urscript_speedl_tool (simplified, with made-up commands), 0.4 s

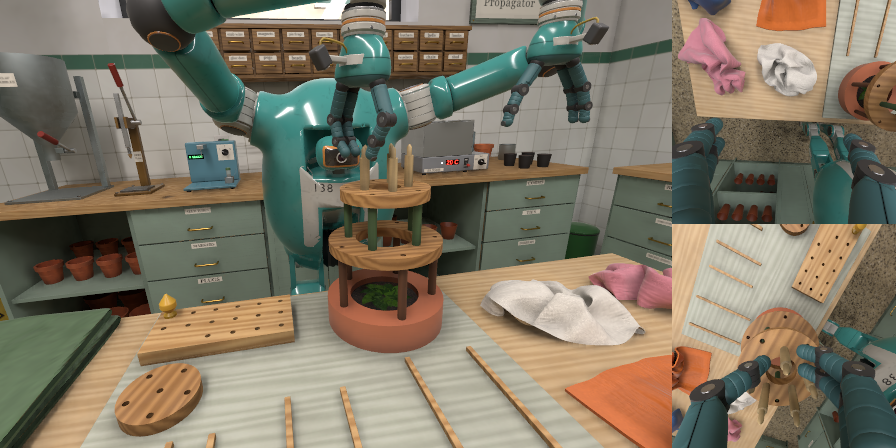R 36 37 493, -4 100 2, -64 -4 77, 28, tips 0 -23 146, 12 22 146, -12 23 147. L 381 3 612, 0 100 0, -98 0 -19, 126, tips 0 75 145, 12 -74 147, -12 -74 147. Base. Camera 1160, -1 30 95, 100 4 0

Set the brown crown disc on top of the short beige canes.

right: speedl(in_tool([0.169, 0.027, 0.117, 0.01, -0.01, -0.15]), a=5)
right: rq_move(40)
right: set_thumb([0.000, -0.079, 0.001])
right: set_index([0.000, 0.078, 0.001])
right: set_middle([0.000, 0.077, 0.001])
left: speedl(in_tool([0.000, 0.000, 0.000, 0.00, 0.00, 0.00]), a=5)
left: rq_move(0)
left: set_thumb([0.000, 0.000, 0.000])
left: set_index([0.000, 0.000, 0.000])
left: set_middle([0.000, 0.000, 0.000])
set_base([0.000, 0.000, 0.000])
